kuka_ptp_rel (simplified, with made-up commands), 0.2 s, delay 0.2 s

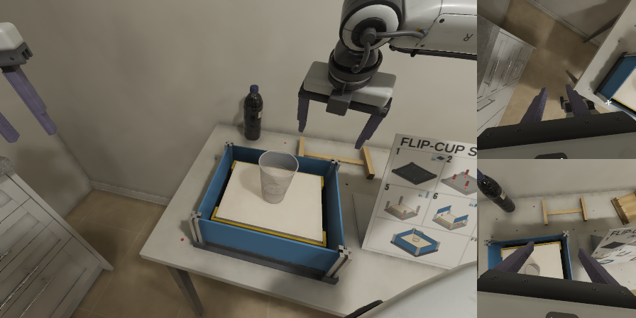R joints 131 66 -117 120 -93 97 -78, 428 -375 1063, 24 -31 -92, -79 -61 0, 115. L joints 100 16 -67 45 -102 114 -152, 600 200 1118, 0 0 -100, 0 -100 0, 50. Torso joints 374. Base. Head -23 43. Camera 146 -32 1349, 68 -28 -68, -39 -92 0

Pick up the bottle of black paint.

R: PTP_REL {A1 0.17, A2 0.09, A3 0.08, A4 0.29, A5 0.07, A6 0.17, A7 0.18}
L: PTP_REL {A1 -0.06, A2 0.40, A3 0.14, A4 0.79, A5 0.13, A6 0.15, A7 0.39}
SET_base({forward 43.3, left -0.7, turn_left -1.76})
